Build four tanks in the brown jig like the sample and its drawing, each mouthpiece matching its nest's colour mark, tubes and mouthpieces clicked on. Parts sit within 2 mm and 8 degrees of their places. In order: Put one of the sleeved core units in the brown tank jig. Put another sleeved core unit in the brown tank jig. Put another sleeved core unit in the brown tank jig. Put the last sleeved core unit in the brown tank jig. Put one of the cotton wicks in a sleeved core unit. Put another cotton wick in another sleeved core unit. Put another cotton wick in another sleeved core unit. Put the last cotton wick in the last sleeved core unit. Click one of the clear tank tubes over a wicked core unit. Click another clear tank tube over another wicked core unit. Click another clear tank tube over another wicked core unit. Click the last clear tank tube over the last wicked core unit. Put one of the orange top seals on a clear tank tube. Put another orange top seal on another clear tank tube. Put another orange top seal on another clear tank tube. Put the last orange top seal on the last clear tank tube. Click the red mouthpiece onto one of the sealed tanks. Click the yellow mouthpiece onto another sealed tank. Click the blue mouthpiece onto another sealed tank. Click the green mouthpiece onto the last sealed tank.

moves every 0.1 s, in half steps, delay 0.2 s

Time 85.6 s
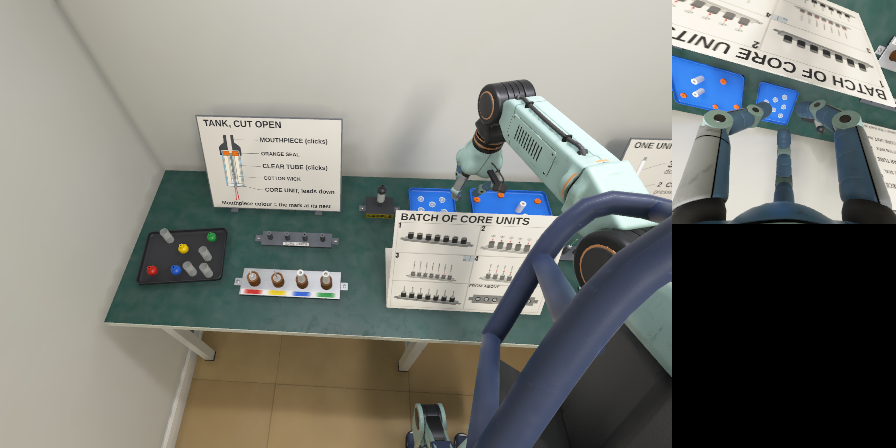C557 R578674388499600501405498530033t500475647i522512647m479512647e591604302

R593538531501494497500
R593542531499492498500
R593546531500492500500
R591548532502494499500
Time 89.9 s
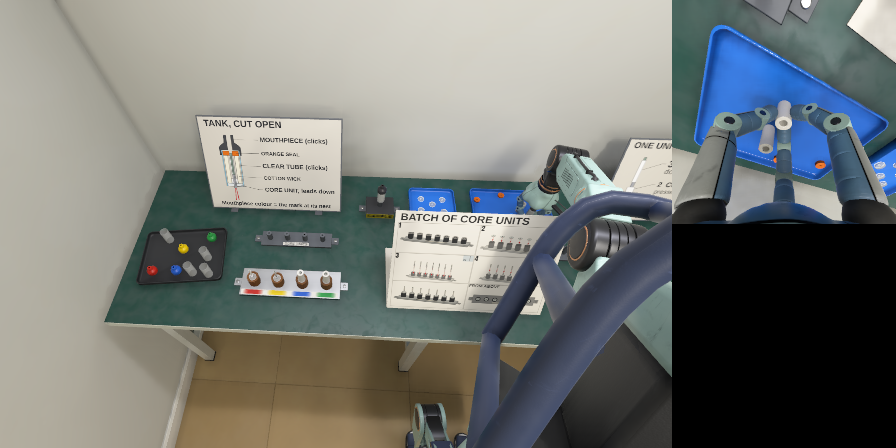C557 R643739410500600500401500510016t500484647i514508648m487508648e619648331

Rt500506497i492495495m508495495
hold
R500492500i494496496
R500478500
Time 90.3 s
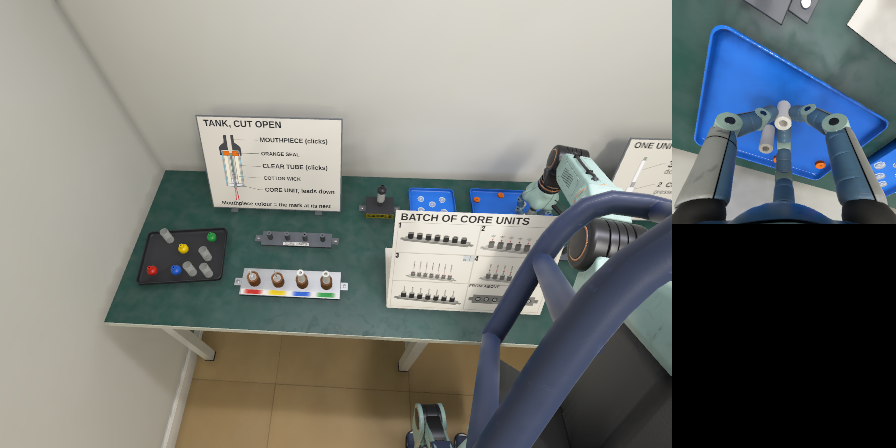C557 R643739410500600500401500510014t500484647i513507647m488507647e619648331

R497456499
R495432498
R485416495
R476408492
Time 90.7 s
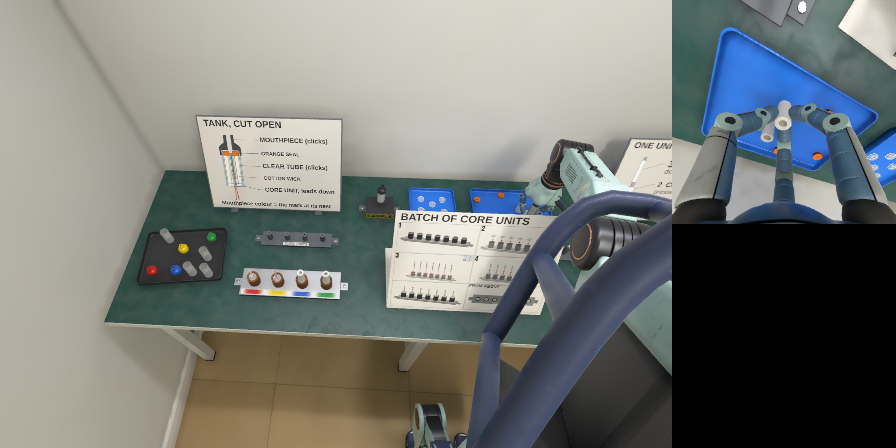C557 R643730410500600501401500510014t500484647i513507646m488507647e618643330

R462410489
R448414486497498499500
R437424481
R427434476
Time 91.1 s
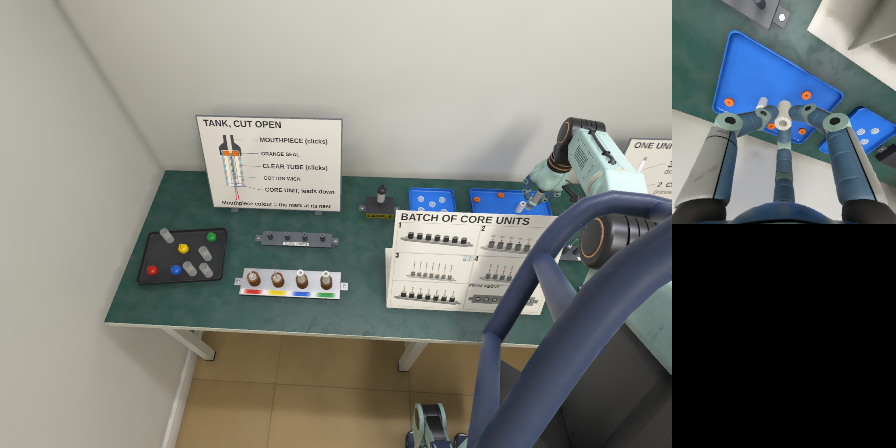C557 R634710407500600500400500510014t500484647i513507646m488507647e613630324

R422446474
R418458475
R428470478t500506497m506495496
R442482483
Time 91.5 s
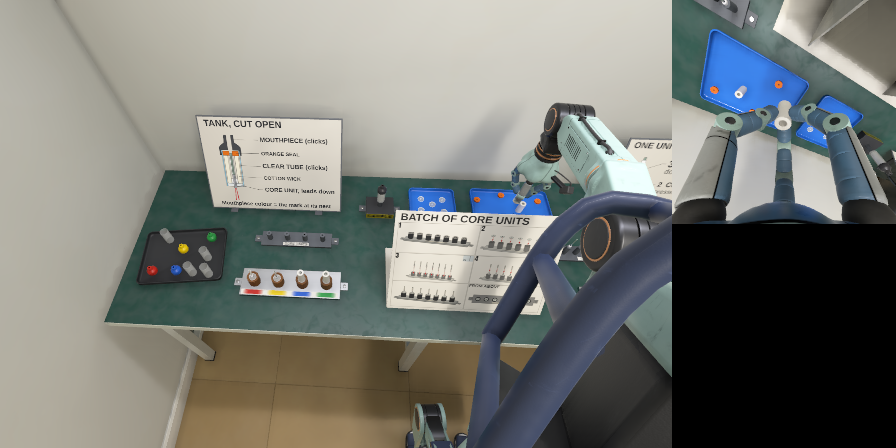C557 R617698402501600500400501510014t500484647i513507646m488507647e605619317

R464492490
R485496495
hold
hold
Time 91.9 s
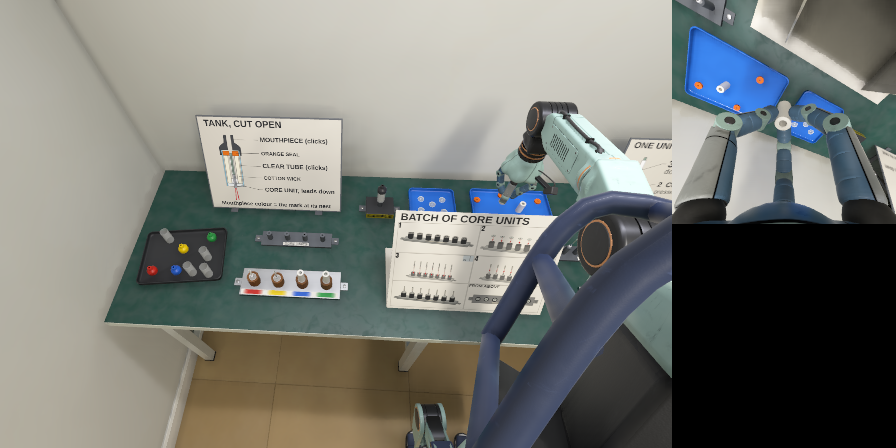C557 R609695399500600500400500510014t500484646i513507646m488507646e601615314

hold
B500503500
B500509500
B500516500
B501523500
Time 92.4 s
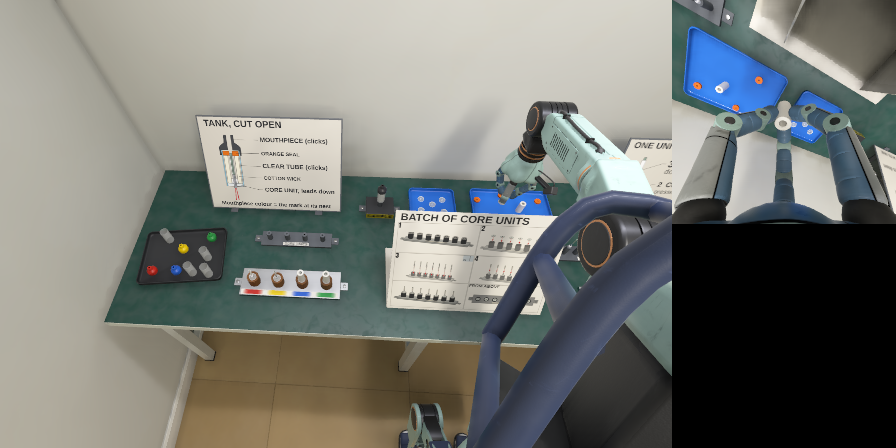C557 R609695399500600500400500510014t500484646i513507646m488507646e600615315

B501528500
B501530500
B500528500
B500524500
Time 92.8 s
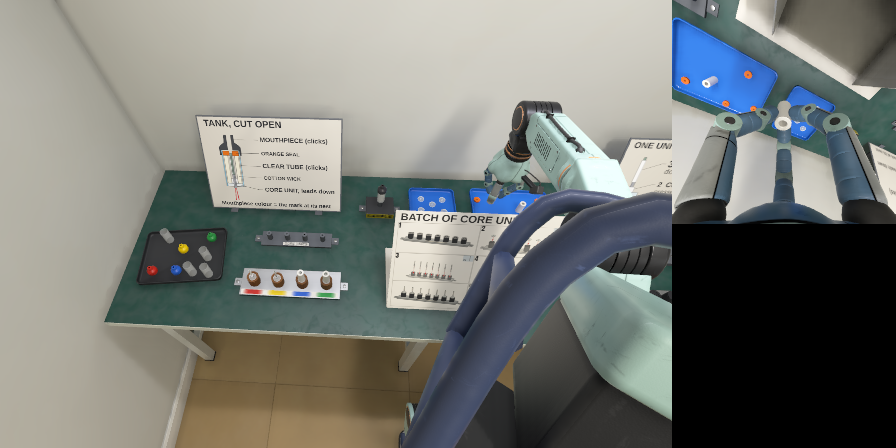C557 R598695400500600500400500510014t500484646i513507646m488507646e588615316

B501517500
R503500501 B501509500
hold
hold
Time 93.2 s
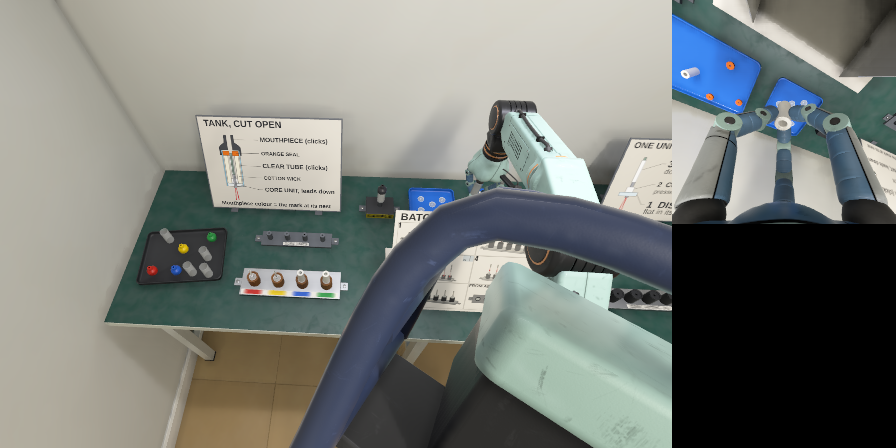C557 R588695401500600500400500510014t500484646i513507646m488507646e580615316

hold
hold
hold
Ri494496497m505495497
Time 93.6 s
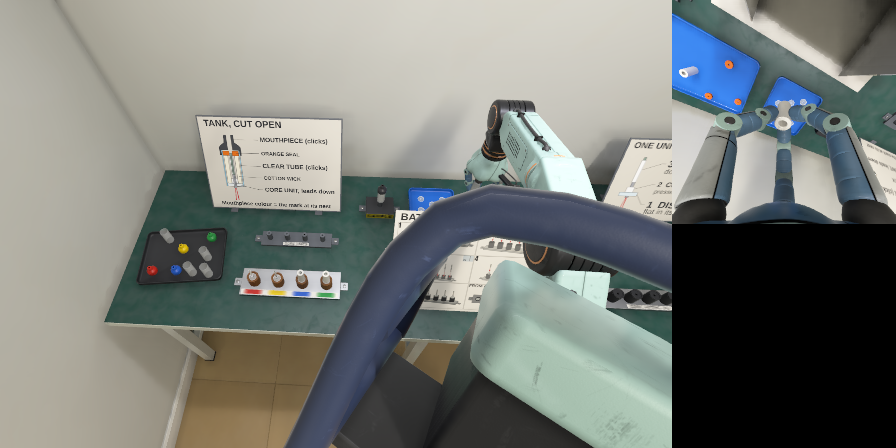C557 R588695401500600500400500510014t500484646i513507646m488507646e580615316

hold
hold
R479496501
R456490502
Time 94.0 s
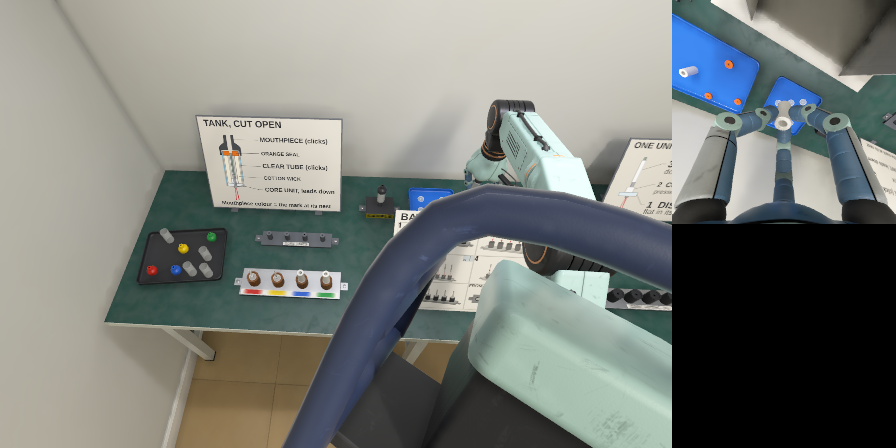C557 R588695401500600500400500510014t500484646i513507646m488507646e580615316

R430490501
R412494499
R401498499
R399500498
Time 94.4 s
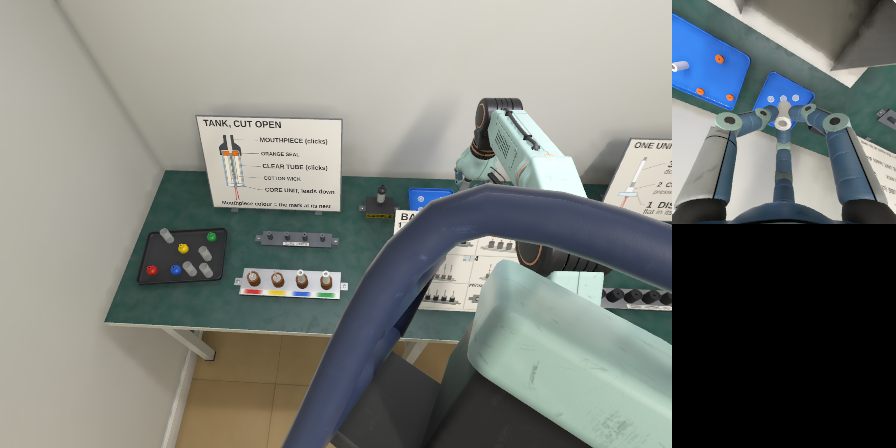C557 R577694401500600500400500510014t500484646i513507646m488507646e575614316

R397500494
R398502490
R399504487
R398504485
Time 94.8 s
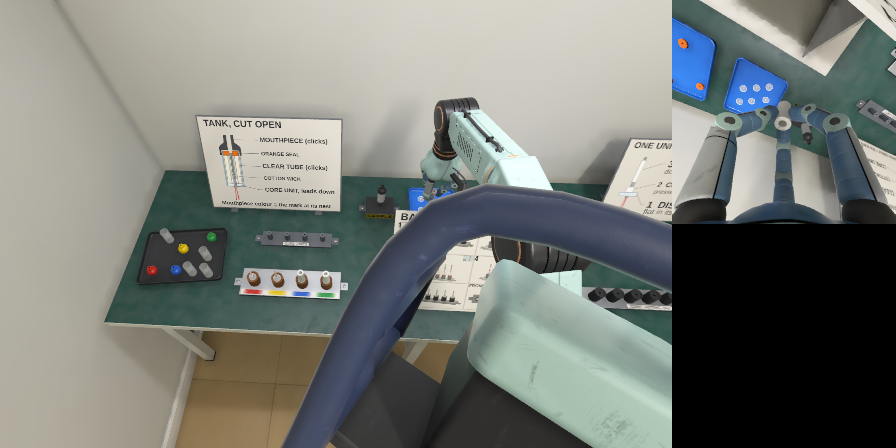C557 R554693400500600500400500510014t500484646i513507646m488507646e566615316

R397504483
R400506480t500507497i495496498
R401506476
R402506473
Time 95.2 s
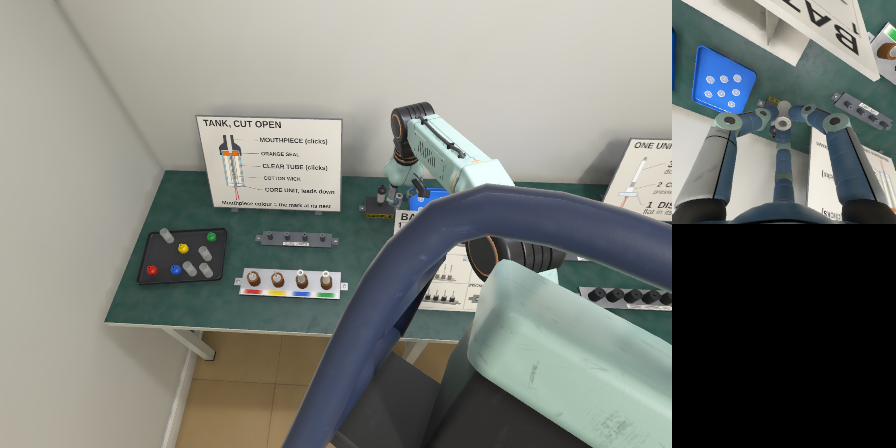C557 R532695396500600500400500510014t500484646i513507646m488507646e556616315

R401508471
R403510469
R404510466
R403512464
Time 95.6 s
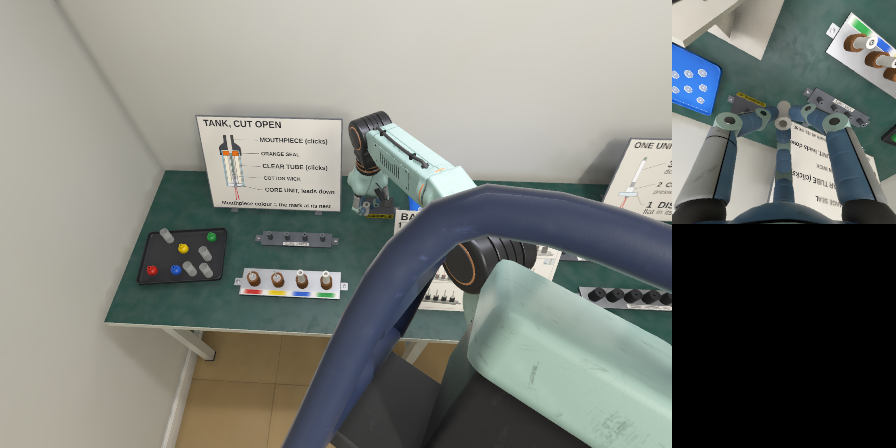C557 R510696390500600500400500510014t500484646i513507647m488507646e547618314

R406512461
R409514457500500500500
R408516456
R409518453
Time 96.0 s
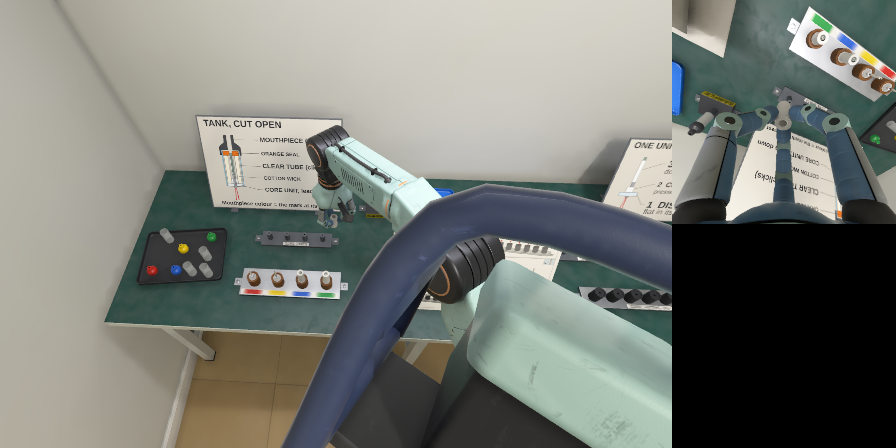C557 R489699381500600499400500510014t500484646i513507647m488507646e537622311

R413520452
R414524449501500502500
R416528448
R423532450
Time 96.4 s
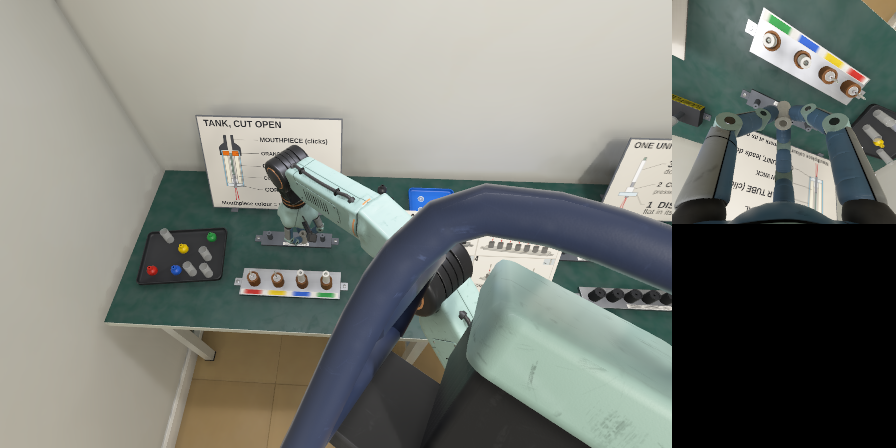C557 R469703371501600500400501510014t500484646i513507647m488507646e526626308

R440538461
R462540474
R482532487
R494520496
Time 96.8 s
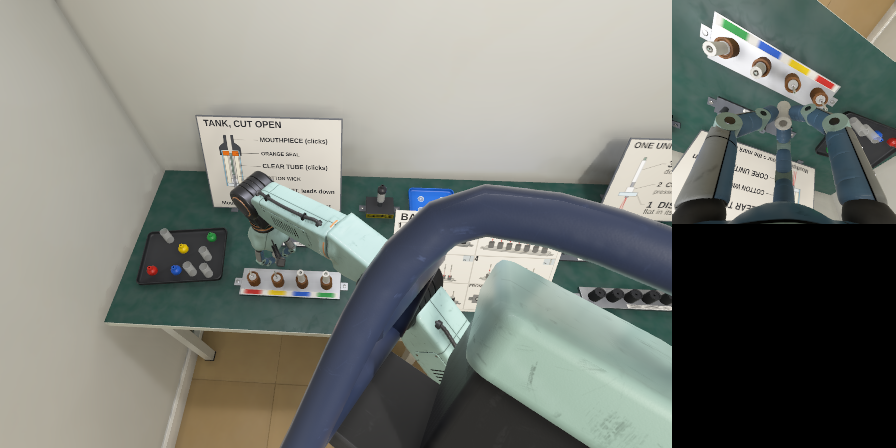C557 R454711361500600500400500510014t500484646i513507647m488507646e518632306

R499512498i495495497m505496498
R500506500
R501502502
hold
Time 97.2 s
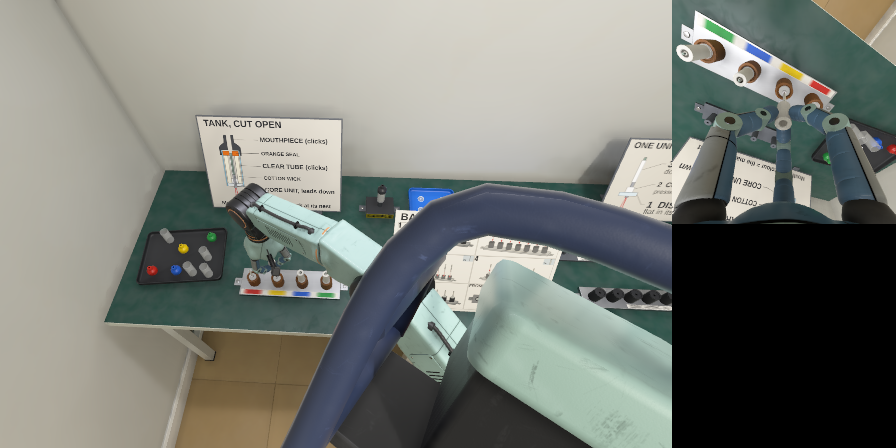C557 R453715360500600500400500510014t500484646i513507647m488507647e518633306

hold
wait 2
R497506499504500499500
R497510497506500498500
R497510497
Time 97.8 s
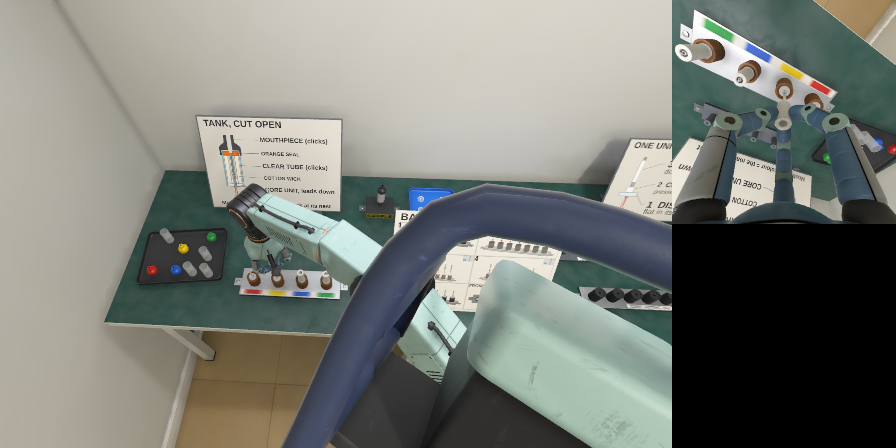C557 R453715360500600500400500510014t500484646i513507647m488507647e518633306

R500510500
R501512502
R500514500
R500518500
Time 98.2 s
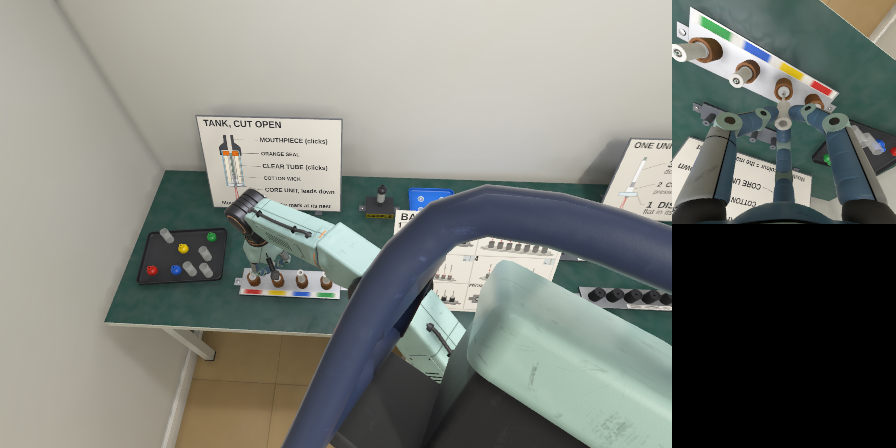C557 R452717360501600502400501510014t500484646i513507647m488507647e517633306

R502524499
R502528499
R500528500
R500526500
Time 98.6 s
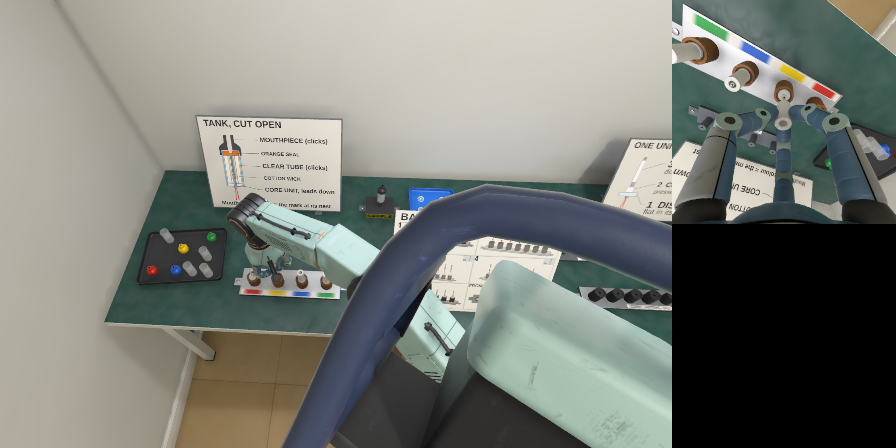C557 R453722360501600502400501510014t500484646i513507647m488507647e517634306

R500524500
R500520500
R500514500
R500508500
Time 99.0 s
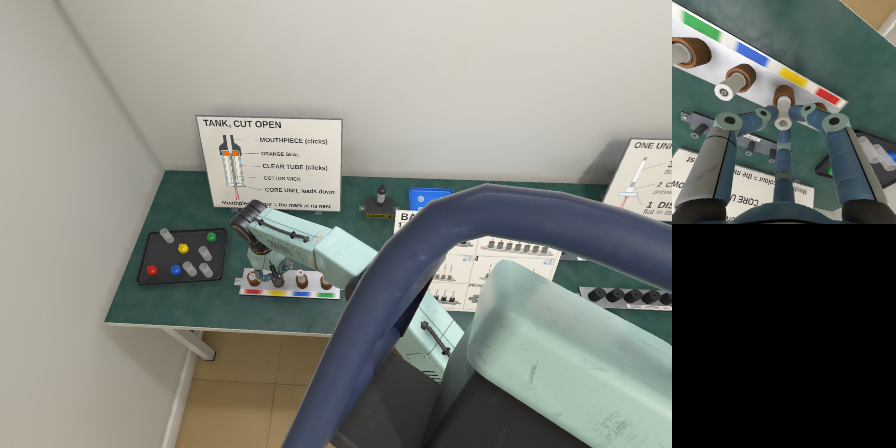C557 R453728360501600502400501510014t500484646i513507647m488507647e516637307

R500504500
hold
hold
Rt500505498i496497498m504497498
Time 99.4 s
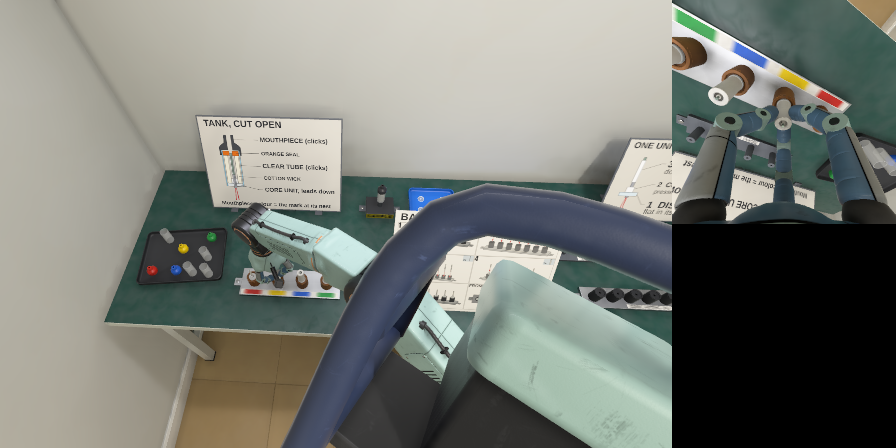C557 R453729360501600502400500510015t500484646i514507647m487507647e516637307

Rt500502499i499499499m501499499
Rt500499500i501501500m499500500
Rt500497500i503501500m497501500
Rt500495500i504502500m496502500
Rt500491500i507504500m491505500
Rt500494500m493504500
hold
R500498500m499501500
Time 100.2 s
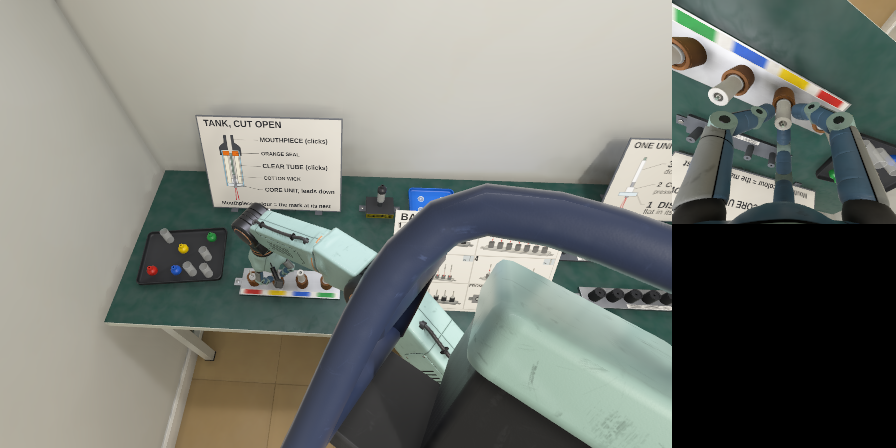C557 R453729360501600502400500510029t500476647i519510647m481510647e516637307

R500478500
R501456502
R514434514499504498500
R530424527500508500500
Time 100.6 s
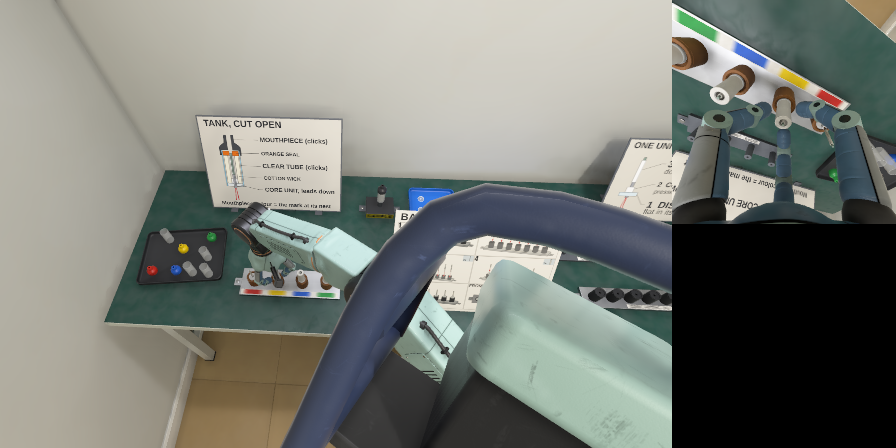C557 R453726360501600502400500510033t500475647i522512647m479512647e516635306

R549432544500508500500
R564444555500508500500
R572456560498510501500
R580464559497510499500
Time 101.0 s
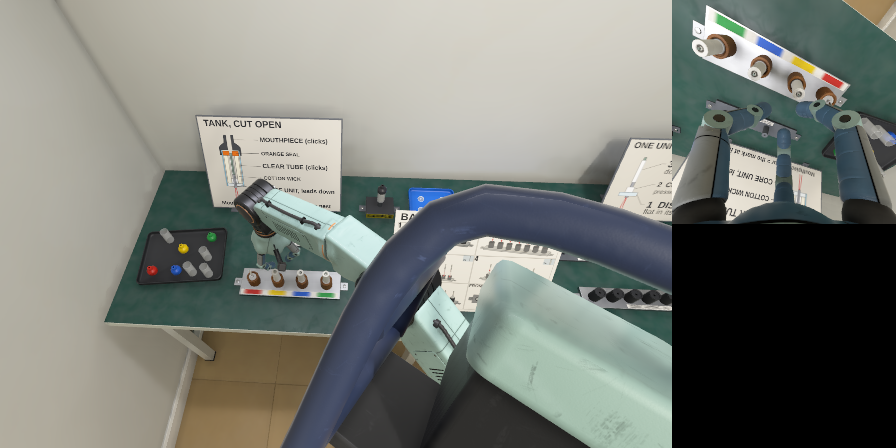C557 R461711367501600502401500515033t500475647i522512647m479512647e523629308

R583468556499510498500
R584470552500510500500
R587472548500510500500
R592474546500510500500
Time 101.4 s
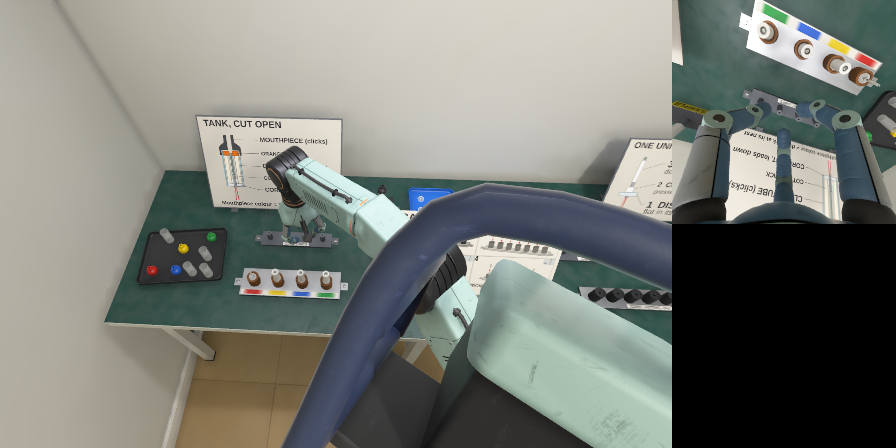C557 R478703380501600501403500522033t500475647i522512647m479512647e533626313

R595478541500510500500
R597480536499508498500
R597480531499510498500
R598482527500510500500
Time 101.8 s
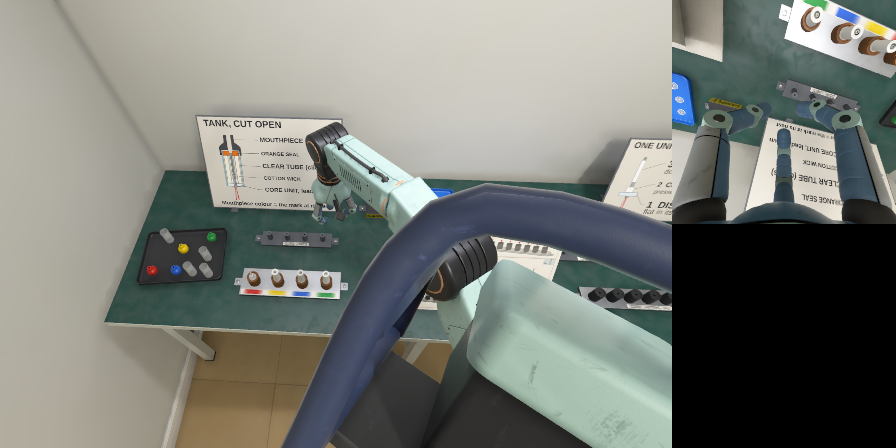C557 R499698390500600501405500530033t500475647i522512647m479512647e543622315

R600482522500510500500
R602484515500510500500
R602484510500510500500
R603486508497508499500
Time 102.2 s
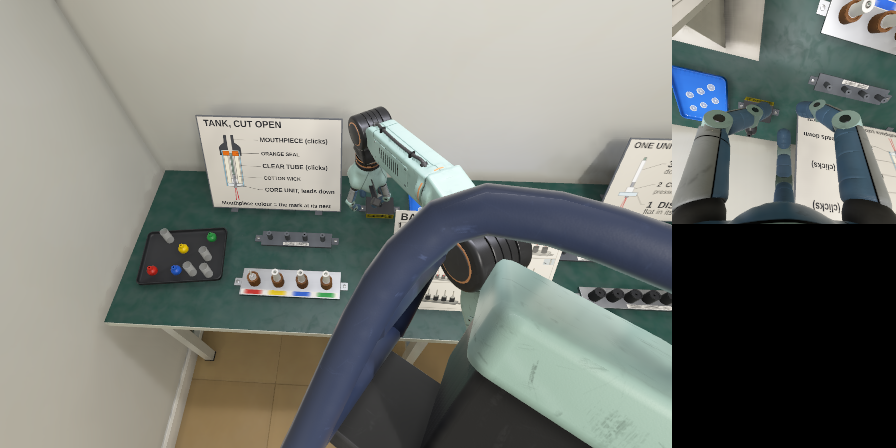C557 R521693395500600501407500537033t500475647i522512647m479512647e554617315

R599488503497508499500
R594490499500510500500
R576492497500508500500
R552494497499504498500
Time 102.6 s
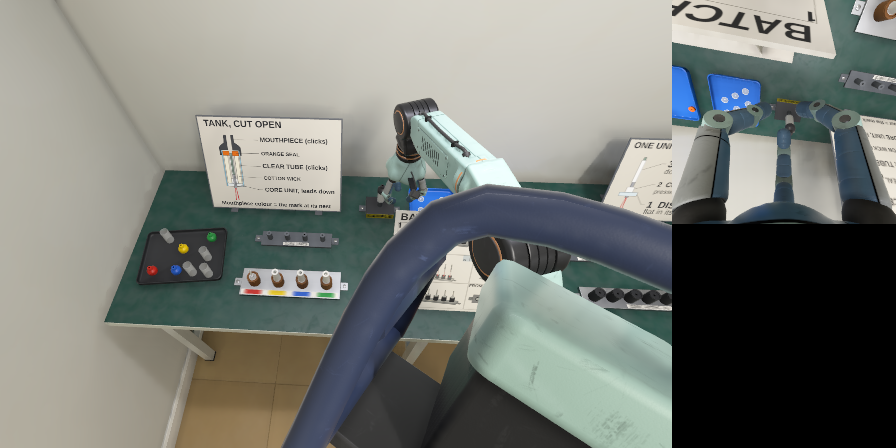C557 R543691397500600500410500543033t500475647i522512647m479512647e564612313

R525496499499502498500
R508498499
hold
hold
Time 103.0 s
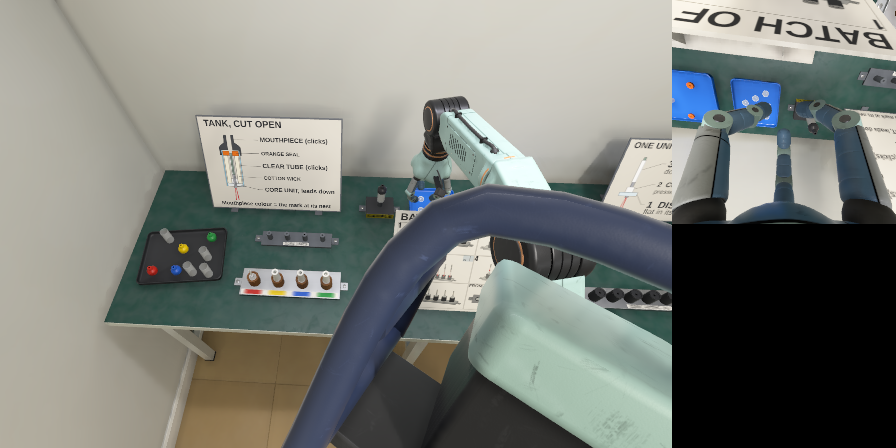C557 R553689396500600500411500546033t500475647i522512647m479512647e567611312

B500499500
B500496500
B500491500
B500486500
B500482500
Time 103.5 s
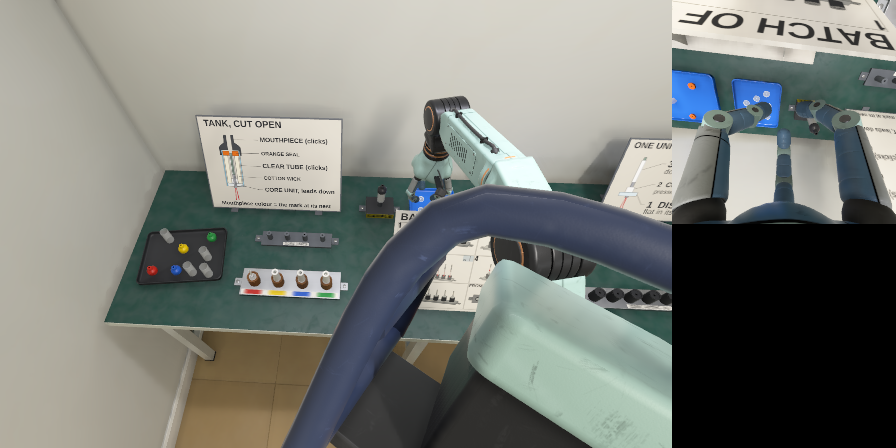C557 R554689396500600500411500546033t500475647i522512647m479512647e569611312

B499478500
B499474500
R502500499 B499471500
B500469500
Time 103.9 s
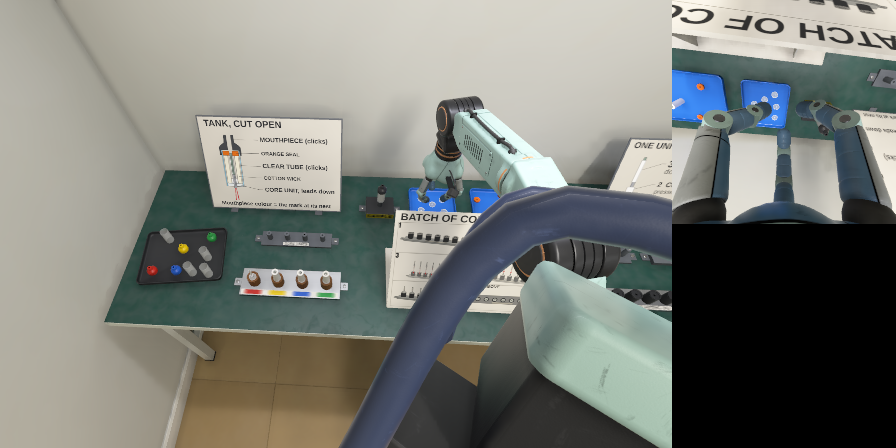C557 R562689396500600500411500546033t500475647i522512647m479512647e578611311

B500466500
B499464500
B499463500
B499464500
